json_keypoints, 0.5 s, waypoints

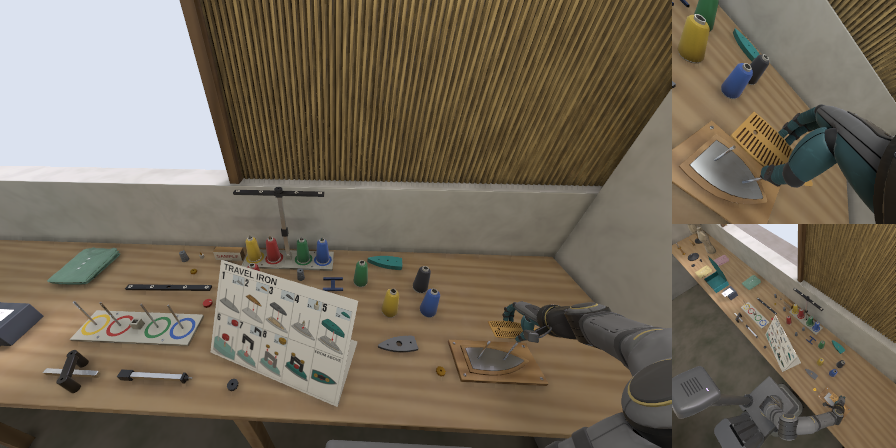R 415 -284 966, 0 0 -100, 100 -1 0, 41, tips 12 12 104, 18 66 105, 4 66 105. Base. Camera 26 162 1575, 80 3 -59, 4 -100 0
{"arm": {"points": [415.2, -283.8, 1086.1, 384.6, -283.3, 966.1, 445.7, -284.2, 966.1], "thumb": [12.5, 12.4, 104.2], "index": [18.0, 66.4, 105.1], "middle": [3.7, 65.7, 105.3]}, "base": [0.0, 0.0, 0.000]}

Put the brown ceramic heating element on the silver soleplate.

{"arm": {"points": [414.8, -283.4, 1035.5, 392.8, -281.4, 915.3, 438.8, -282.8, 915.7], "thumb": [15.3, 40.5, 97.1], "index": [17.2, 47.4, 101.1], "middle": [3.5, 56.7, 102.5]}, "base": [-0.1, -0.1, 0.000]}
